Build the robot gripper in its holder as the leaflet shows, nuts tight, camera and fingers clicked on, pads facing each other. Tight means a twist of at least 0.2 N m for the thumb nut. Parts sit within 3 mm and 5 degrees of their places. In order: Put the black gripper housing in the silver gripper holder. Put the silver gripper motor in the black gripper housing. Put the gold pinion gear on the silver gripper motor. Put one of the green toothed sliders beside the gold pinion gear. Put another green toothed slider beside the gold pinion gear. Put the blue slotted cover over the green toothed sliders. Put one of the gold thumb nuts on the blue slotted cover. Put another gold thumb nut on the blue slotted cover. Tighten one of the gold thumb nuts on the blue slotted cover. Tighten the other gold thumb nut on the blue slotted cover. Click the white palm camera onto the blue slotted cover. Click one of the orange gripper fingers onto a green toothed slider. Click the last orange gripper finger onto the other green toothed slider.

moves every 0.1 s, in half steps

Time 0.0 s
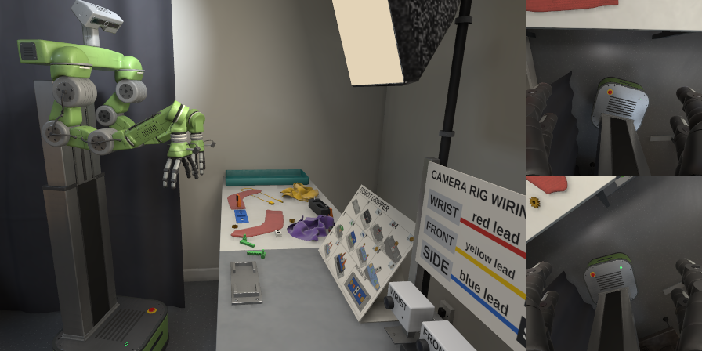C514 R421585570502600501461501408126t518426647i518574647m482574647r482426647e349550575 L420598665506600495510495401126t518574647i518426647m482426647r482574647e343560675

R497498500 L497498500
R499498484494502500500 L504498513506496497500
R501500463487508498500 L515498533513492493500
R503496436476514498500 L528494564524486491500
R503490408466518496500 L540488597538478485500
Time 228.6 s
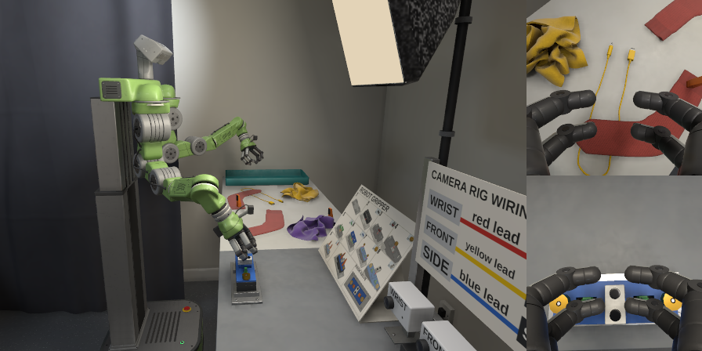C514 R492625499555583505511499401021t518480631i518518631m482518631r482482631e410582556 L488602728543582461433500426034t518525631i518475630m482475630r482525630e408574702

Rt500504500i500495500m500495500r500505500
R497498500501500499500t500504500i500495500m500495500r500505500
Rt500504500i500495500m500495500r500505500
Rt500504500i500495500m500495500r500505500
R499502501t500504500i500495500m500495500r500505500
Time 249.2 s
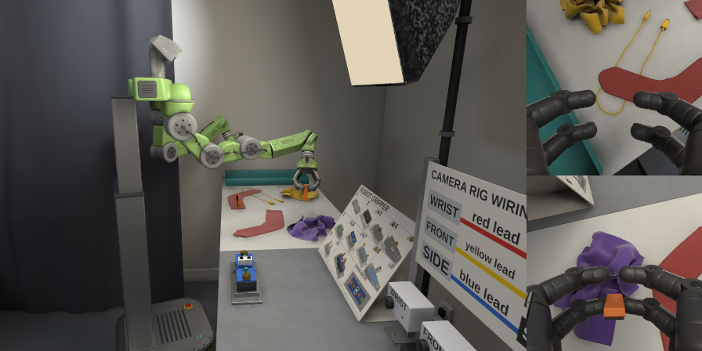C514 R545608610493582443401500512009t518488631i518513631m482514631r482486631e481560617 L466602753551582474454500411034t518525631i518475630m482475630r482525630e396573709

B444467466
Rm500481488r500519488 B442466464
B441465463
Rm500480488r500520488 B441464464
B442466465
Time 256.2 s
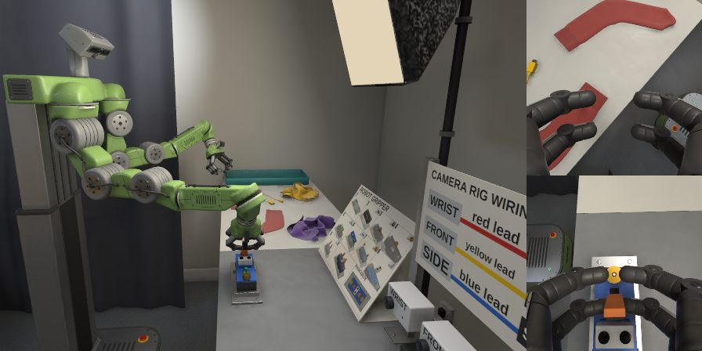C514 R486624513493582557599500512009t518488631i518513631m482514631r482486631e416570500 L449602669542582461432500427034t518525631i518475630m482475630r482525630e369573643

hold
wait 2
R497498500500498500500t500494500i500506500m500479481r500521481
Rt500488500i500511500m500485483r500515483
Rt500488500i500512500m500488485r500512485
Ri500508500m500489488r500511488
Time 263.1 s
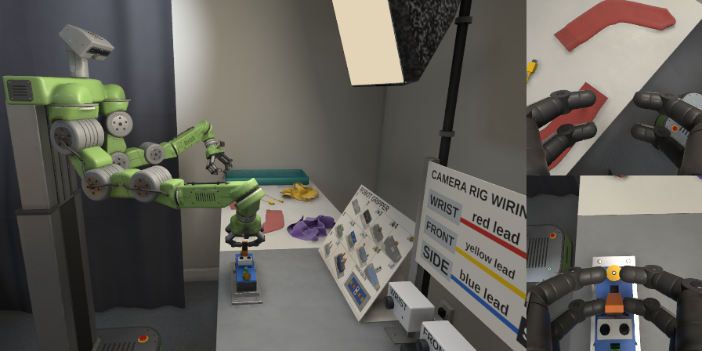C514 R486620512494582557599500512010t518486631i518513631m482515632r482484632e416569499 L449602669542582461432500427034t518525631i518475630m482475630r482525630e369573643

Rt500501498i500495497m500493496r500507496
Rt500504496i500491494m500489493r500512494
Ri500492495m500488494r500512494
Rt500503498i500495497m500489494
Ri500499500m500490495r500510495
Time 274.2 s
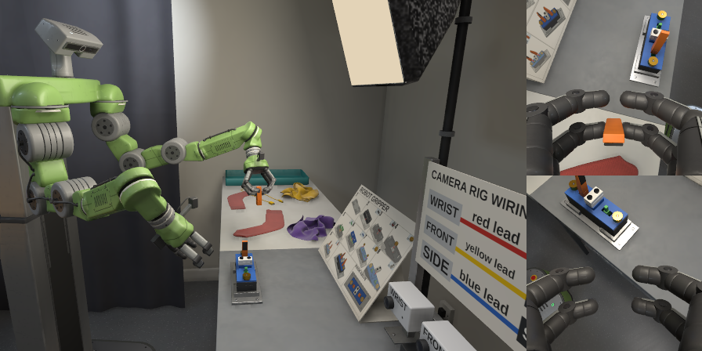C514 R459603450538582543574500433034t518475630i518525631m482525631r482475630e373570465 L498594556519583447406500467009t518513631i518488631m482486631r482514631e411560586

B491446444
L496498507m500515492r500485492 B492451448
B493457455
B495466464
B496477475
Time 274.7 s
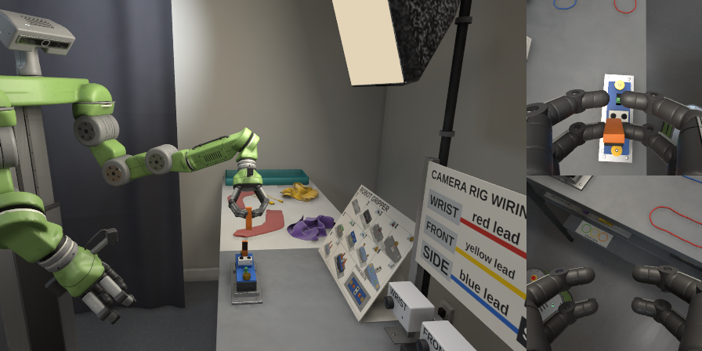C514 R430603397547582534559500419034t518475630i518525631m482525631r482475630e352570433 L489594493508583445401500487009t518513631i518488631m482486631r482514631e411560545

Lr500484491 B498489488
Lm500516491
hold
hold
Lr500483491
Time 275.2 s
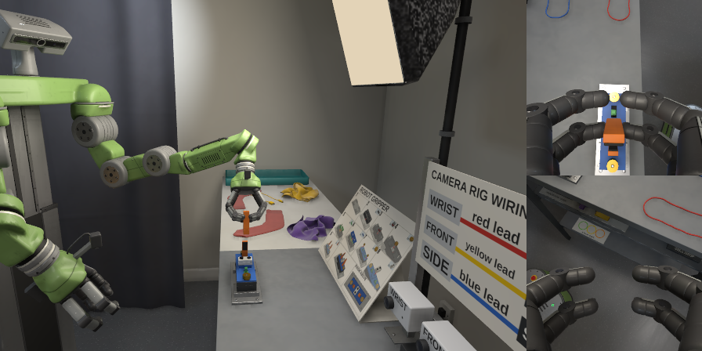C514 R427602394547582533558499418034t518475630i518525631m482525631r482475630e349571430 L489594489506583444401500489009t518513631i518488631m482486631r482514631e411560541

Lm500517491r500483490
hold
hold
hold
Lm500518490r500482490
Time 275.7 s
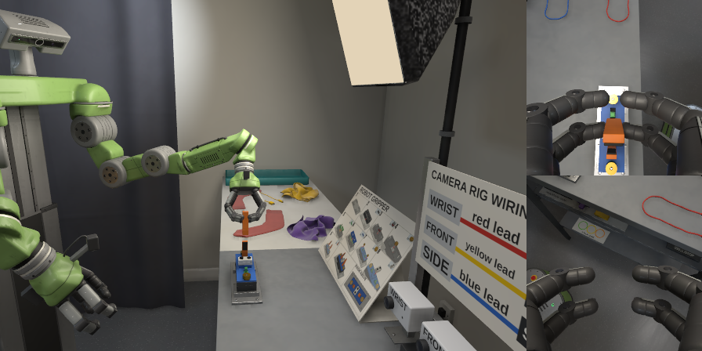C514 R427602393547582533558500418034t518475630i518525631m482525631r482475630e349571430 L488594488506583445401500489009t518513631i518488631m482486631r482514631e411560540

hold
Lr500482489
hold
hold
Lm500519489r500481489
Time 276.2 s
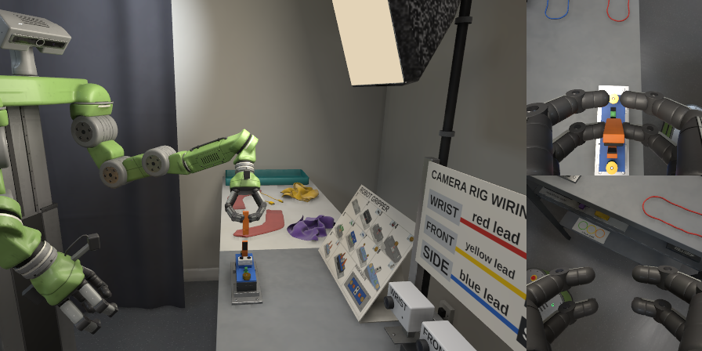C514 R427602393547582533558500418034t518475630i518525631m482525631r482475630e349571430 L488594488506583444401500489009t518513631i518488631m482486631r482514631e411560540

hold
L497508503
L497534500r500481488
L497558500m500520489r500480488
L497572500
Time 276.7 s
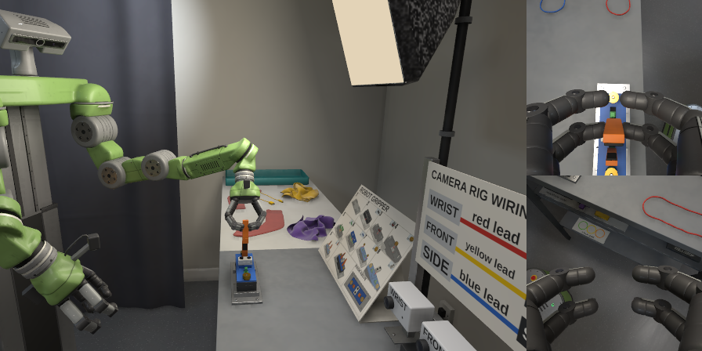C514 R427602393547582533558500418034t518475630i518525631m482525631r482475630e349571430 L488603488506583445401500489009t518513631i518488631m482486631r482514631e410564540

L499576501m500520488
L499566501
L497548503r500480487
L497522503r500479487
Lm500521487
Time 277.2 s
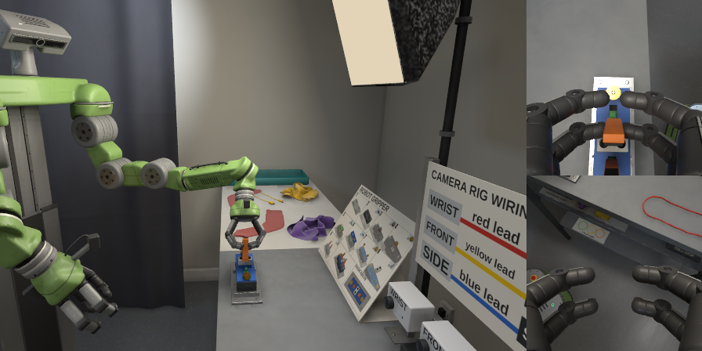C514 R427602393547582533558500418034t518475630i518525631m482525631r482475630e349571430 L488616488506583444401500489009t518513631i518488631m482486631r482514631e409572541

hold
hold
L499506493r500479486e502496496
L500514486500498497500r500478486e500496494
L502514487
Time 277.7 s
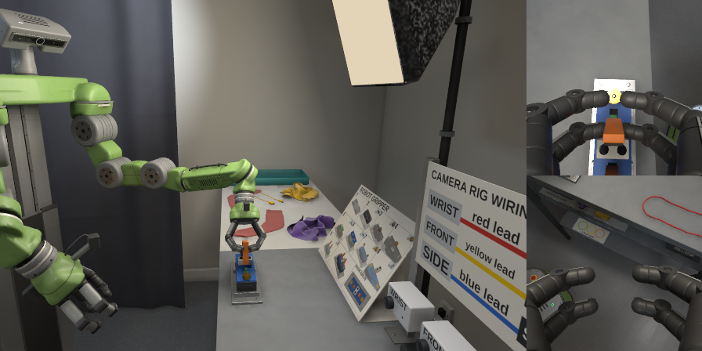C514 R427602393547582533558500418034t518475630i518525631m482525631r482475630e349570430 L488618486508583445401501488009t518513631i518488631m482486631r482514631e409571540

L499510493m500522486
L499506496
L497508497
L497510500r500477485
L497510503
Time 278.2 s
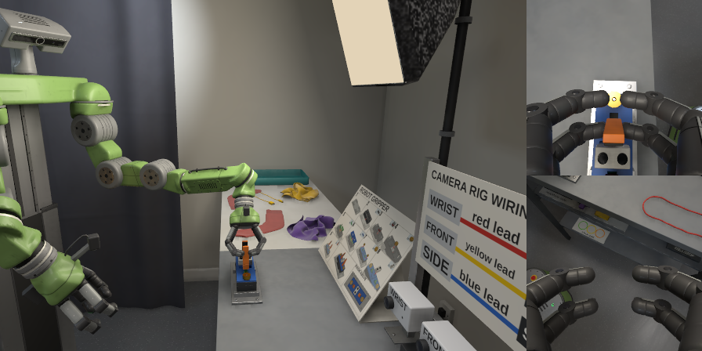C514 R427602393547582533558500418034t518475630i518525631m482525631r482475630e349570430 L488621484508583445401501488009t518513631i518488631m482486631r482514631e409572539

L499514501m500522485
L499516501m500523485
hold
L497502503r500477484
Lr500476484
hold
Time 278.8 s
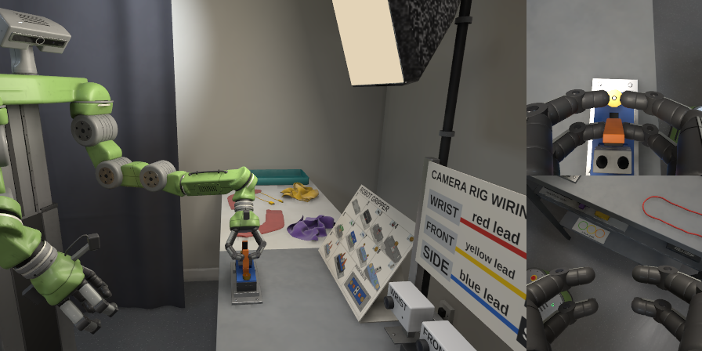C514 R427602393547582533558500418034t518475630i518525631m482525631r482475630e349570430 L489624484508583445401501488009t518513631i518488631m482486631r482514631e409573539

Lt500503500i500497500m500520485r500479485
Lt500509500i500491500m500514487r500485487
Lt500512501i500488500m500509488r500490488
Lm500508489r500492489
Lm500506492r500494491
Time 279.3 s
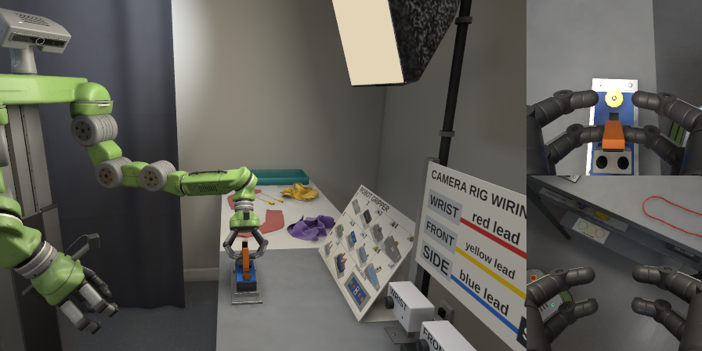C514 R427602393547582533558500418034t518475630i518525631m482525631r482475630e349570430 L489624484508583445401501488032t518524631i518476631m482485626r482515626e409573539

Lm500505495r500496494
Lt500500499m500503497r500497497
Lt500500499m500502499r500499499
Lm500500501r500500501
Lm500498503r500502503
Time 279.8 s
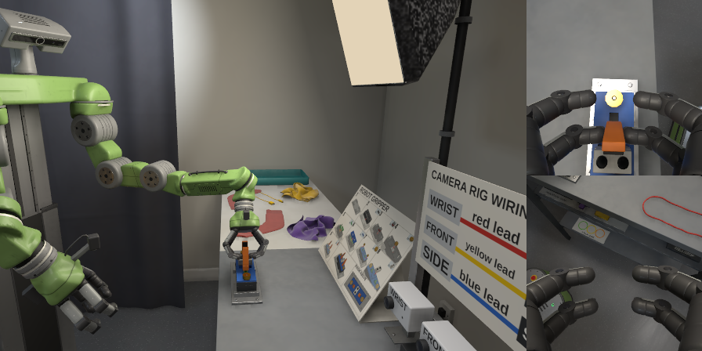C514 R427602393547582533558500418034t518475630i518525631m482525631r482475630e349570430 L489624484508583445401501488034t518525631i518475631m482484625r482516625e409573539

Lm500496504r500504504
Lm500495504r500505504
Lm500493504r500506504
Lr500506503
Lm500496502
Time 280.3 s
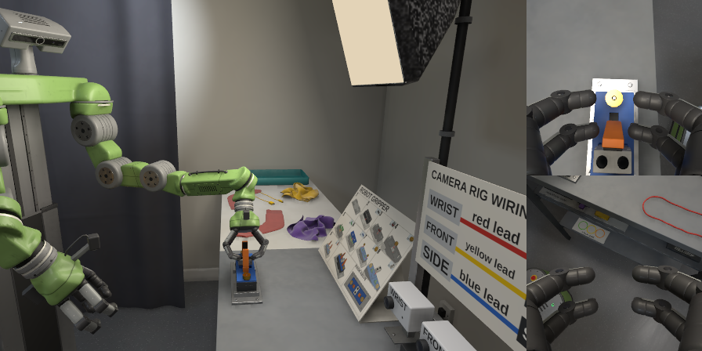C514 R427602393547582533558500418034t518475630i518525631m482525631r482475630e349570430 L489624484508583445401501488034t518525631i518475631m482477630r482522630e409573539

hold
hold
L499474501t500497500i500502500m500502500r500498500e503478500
L497452503t500493500i500505500m500505500r500495500e503472500
L497450508t500494500i500505500m500505500
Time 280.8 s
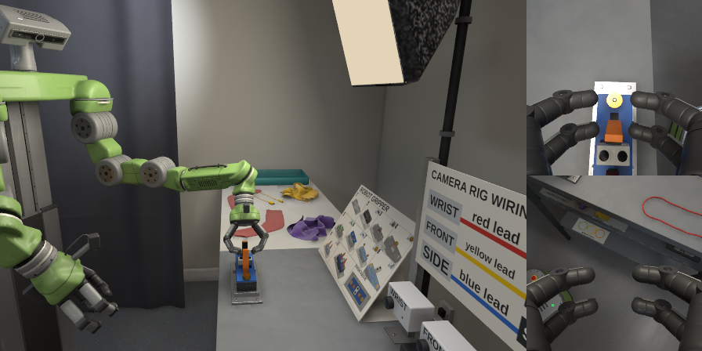C514 R427602393547582533558500418034t518475630i518525631m482525631r482475630e349569430 L488617485508583445401501488027t518521631i518478631m482478631r482522631e409570539

L497464514499502501500i500505500m500505500r500495500
L498476510t500498500i500505500m500505500r500495500
Li500505500m500505500r500495500
Lt500498500i500505500m500505500r500495500
Lt500497500i500505500m500505500r500495500
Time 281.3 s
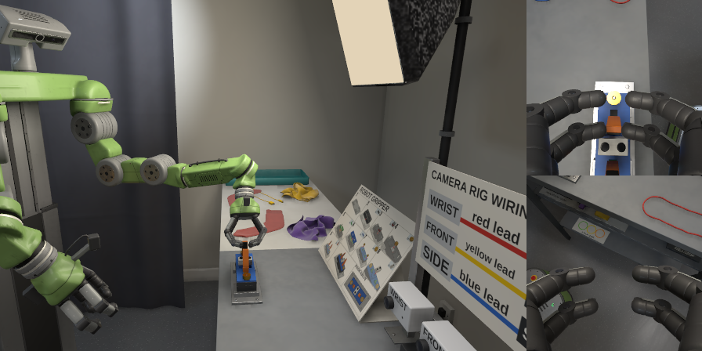C514 R427602393547582533558500418034t518475630i518525631m482525631r482475630e349569430 L488614486507583444401501489016t518517631i518485631m482485631r482515631e409568540

L497498503t500496500i500505500m500505500r500495500
Lt500496500i500505500m500505500r500495500
L497504503t500496500i500505500m500505500r500495500
L499510501t500496500i500505500m500505500r500495500
L499512501t500496500i500505500m500506500r500495500
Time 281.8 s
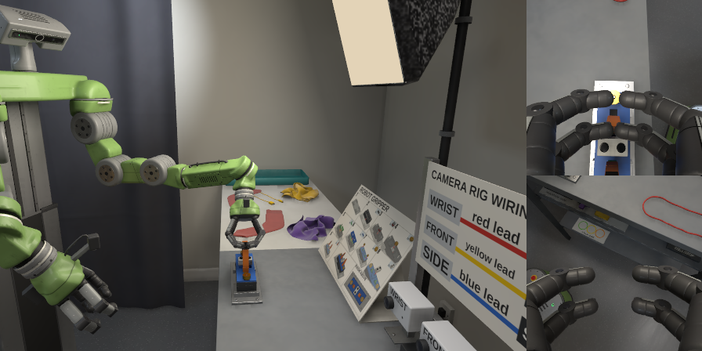C514 R427602393547582533558500418034t518475630i518525631m482525631r482475630e349569430 L488615486507583444401501489003t518511631i518492631m482493631r482508631e409569540

L499508501t500496500i500505500r500496500
L497510503t500495500m500503500
L497514503t500495500
L497518503500500503500t500499499i500504498m500504498r500496498
L497522503t500498498i500505497m500505498r500495498
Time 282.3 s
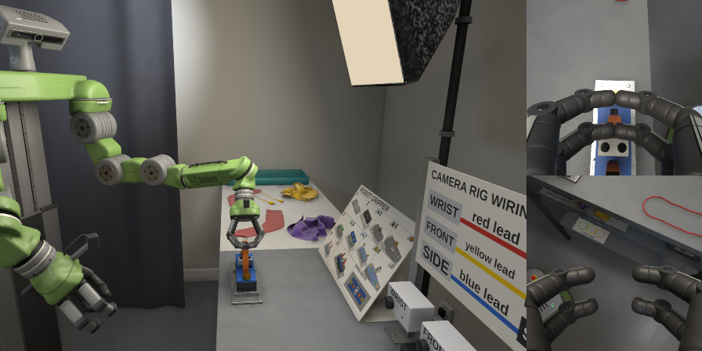C514 R426602393547582533558500418034t518475630i518525631m482525631r482475630e349569430 L488615486507583444401501488000t518508631i518495632m482494630r482506630e409569540

L497524500
L497524500
L496526501
Lm500504499
Lt500498498r500496499
hold
Li500503498m500503500
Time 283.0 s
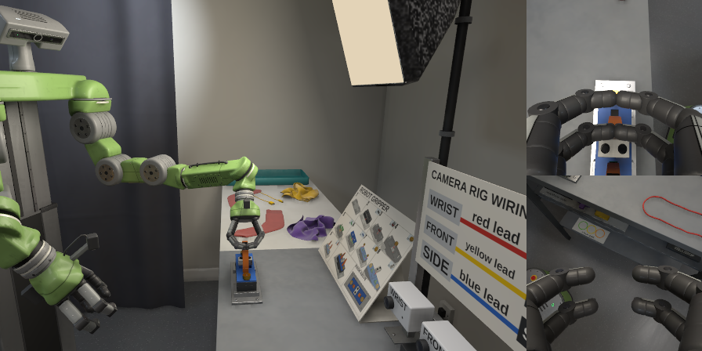C514 R426602393547582533558500418034t518475630i518525631m482525631r482475630e349569430 L489616486507583444401501488000t518508630i518495631m482495629r482507629e410569540

Lt500499499m500503500r500496500
L496522504
L496514504r500497500
L496504504i500502498m500502500
L497496503t500503500i500497499m500497501r500502501
L497490503t500510500i500488500m500488501r500511501
L496490501t500514501i500482500m500482501r500517501
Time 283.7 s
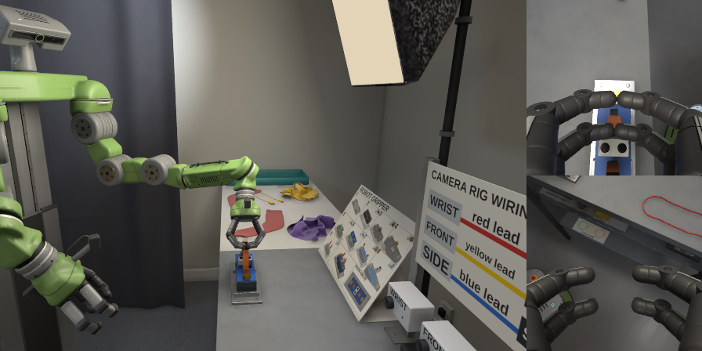C514 R427603393547582533558500418034t518475630i518525631m482525631r482475630e349569430 L489616486506583445401500488000t518510630i518494630m482493630r482508630e409568540

L496492501t500512500m500484501
Lm500491500
hold
Lr500501500
Lt500499500
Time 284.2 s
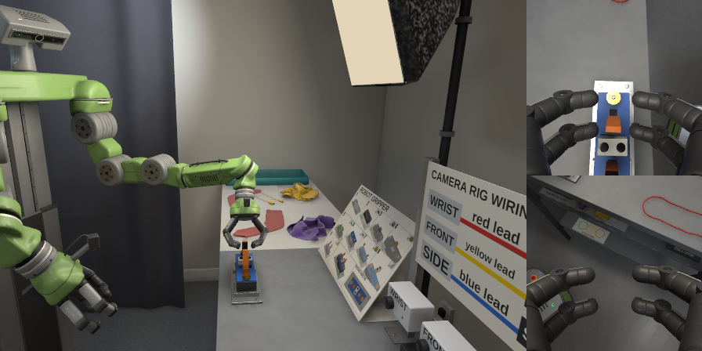C514 R427602393547582533558500418034t518475630i518525631m482525631r482475630e349569430 L488614486506583444401500489031t518524630i518477630m482477630r482524631e409568540

L499510501t500499500r500499500
L497522500m500501500
L497526500
L497524500t500497500i500502500m500502500r500497500
L499514501t500492500i500508500m500508500r500492500
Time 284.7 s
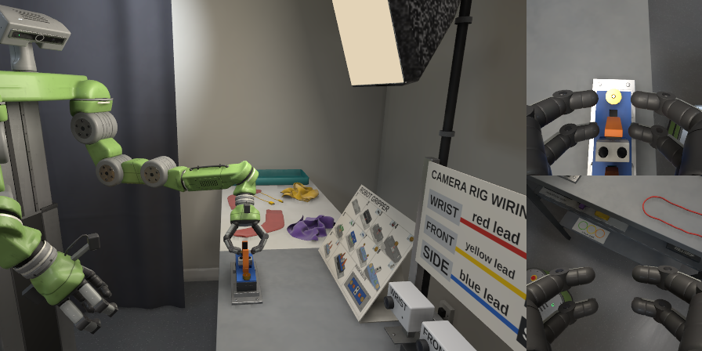C514 R427602393547582533558500418034t518475630i518525631m482525631r482475630e349569430 L488620486506583444401500489029t518522630i518477630m482477630r482523631e409570540

L499504501t500499500i500501500m500501500r500499500
Lt500498498i500506497m500506497r500494497
Lt500499500i500503500m500503500r500496500
Li500504501m500504501
Lt500497501i500503502m500503502r500497501
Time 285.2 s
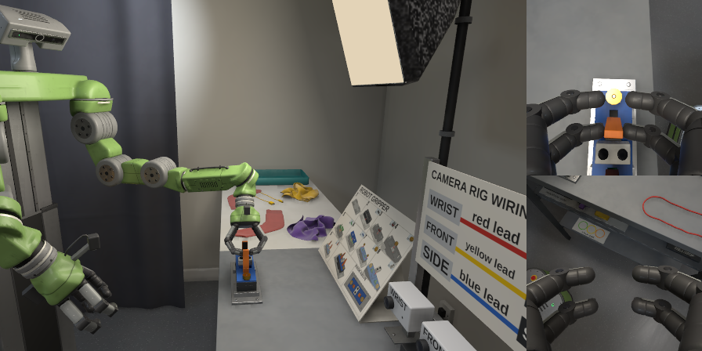C514 R427602393547582533558500418034t518475630i518525631m482525631r482475630e349569430 L488620486506583444401500489018t518518630i518484629m482483629r482516630e409570540

Lt500496501i500504501m500499501r500502501
Lt500496500i500503500m500498500r500502500
Lt500499499i500504498m500505498r500495498
Lt500495496i500510494m500513494r500487494
Lt500493495i500514491m500518491r500482491
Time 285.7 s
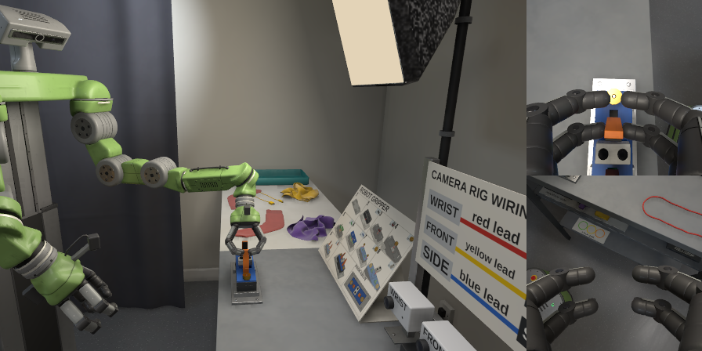C514 R427602393547582533558500418034t518475630i518525631m482525631r482475630e349569430 L488621486506583444401500489007t518513629i518490629m482485630r482515630e409570540

Li500510494m500515492r500485492
Lt500499499i500503499m500512494r500487494
L497496503t500504504i500491506m500502501r500498501
L497494503m500503501
L499494501r500497500
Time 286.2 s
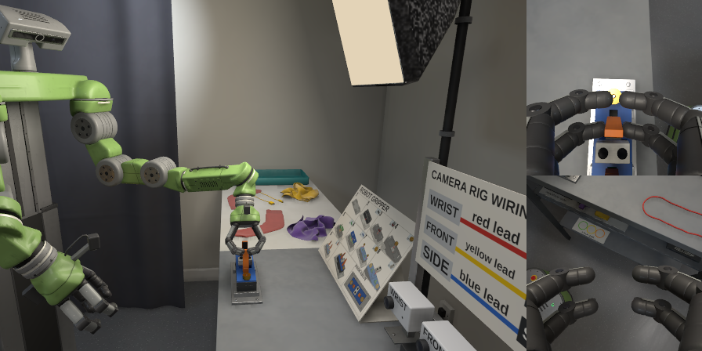C514 R427602393547582533558500418034t518475630i518525631m482525631r482475630e349569430 L488620486506583444401500488007t518512630i518489630m482485632r482515632e409570540

L499494501i500497501
Lm500505498r500495498
hold
Lm500506497r500494497
hold
Lm500506496r500493496
L497498500m500507496
L497500497r500492496
L499502496m500507496r500492496
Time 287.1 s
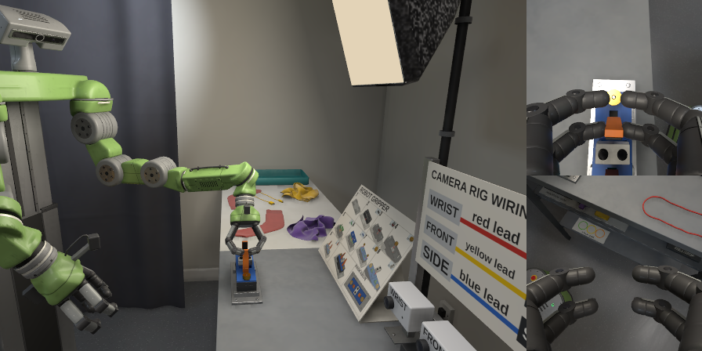C514 R427602393547582533558500418034t518475630i518525631m482525631r482475630e349569430 L488620485506583444401500489009t518513631i518488631m482485632r482515632e409570540

L499502496m500508496
Lr500491495
L497500500t500503500i500496500m500505496r500495496
Lt500508500i500491500m500498496r500501496
Lt500512501i500488500m500493496r500506496
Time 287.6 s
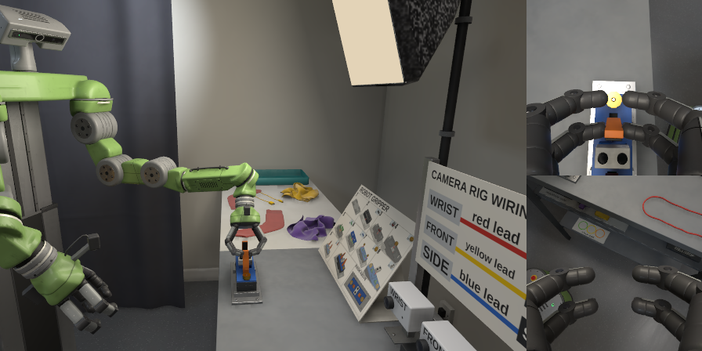C514 R427602393547582533558500418034t518475630i518525631m482525631r482475630e349569430 L489620484506583444401500489016t518516631i518485630m482485630r482515630e409570539

Lm500492497r500508497
Lt500505500m500492500r500508500
Lm500495502r500506502
Lt500500499m500497503r500503503
hold
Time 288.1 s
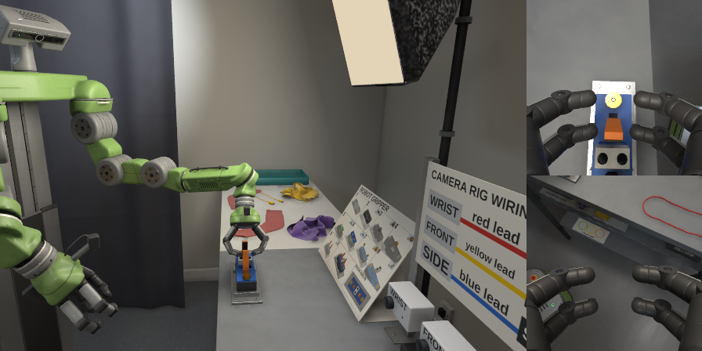C514 R427602393547582533558500418034t518475630i518525631m482525631r482475630e349569430 L488620484506583444401500489034t518525631i518475631m482475630r482525630e409570539

hold
Lt500495500i500503500m500502501r500498501
Lt500490500i500508500m500508500r500492500
Lt500488500i500512500m500512500r500488500
Lt500501499i500502499m500502499r500498499
Lt500499498i500506497m500506497r500494497
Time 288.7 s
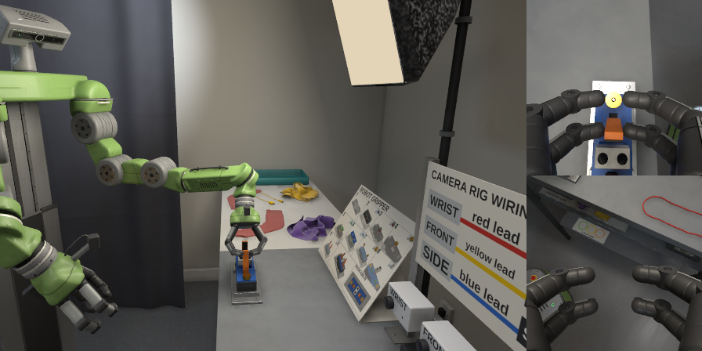C514 R427602393547582533558500418034t518475630i518525631m482525631r482475630e349569430 L488620484506583444401500489015t518515631i518484631m482483631r482516631e409570539

Lt500501500i500504500m500504500r500496500
Li500504501m500504501r500496501
Lt500497501m500498501r500502501
L499500499t500499500i500501500m500502499r500497499
Lt500496497i500507495m500509495r500491495
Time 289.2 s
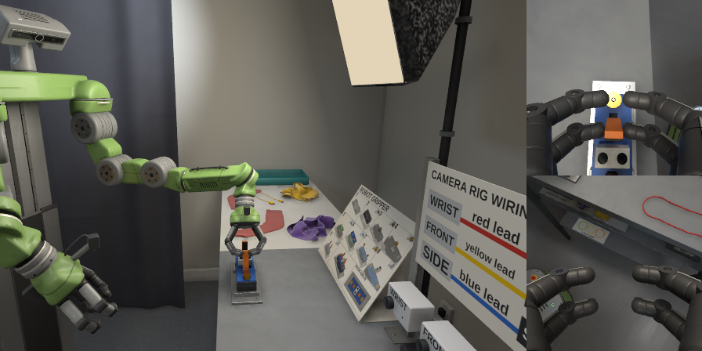C514 R427602393547582533558500418034t518475630i518525631m482525631r482475630e349569430 L489620484506583444401500489012t518515631i518487630m482484630r482516630e410570539

L500500497t500493495i500512492m500515492r500485492
L499498496t500493495i500512493m500515492r500485492
Lt500496498i500506497m500513493r500487493
Lt500499500i500501500m500512494r500488494
L497498503t500503502i500496503m500507497r500493497
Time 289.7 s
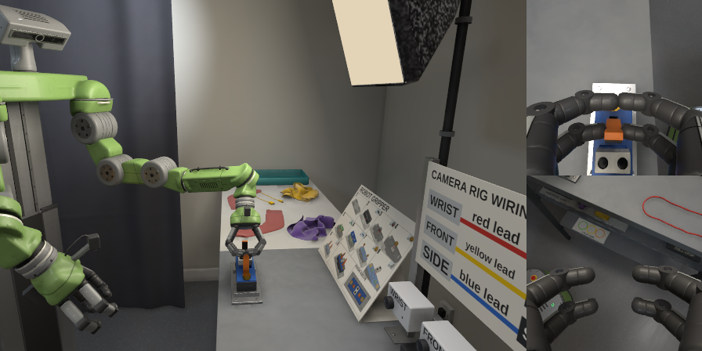C514 R427602393547582533558500418034t518475630i518525631m482525631r482475630e349569430 L489621483506583444401500489000t518509627i518496625m482485630r482514630e410570539

Lt500506503i500492505m500502500r500498500
Lt500503503i500492505m500502501r500498501
L499498501m500503501r500497501
L499500499t500499501m500504500
Lm500505500r500496500
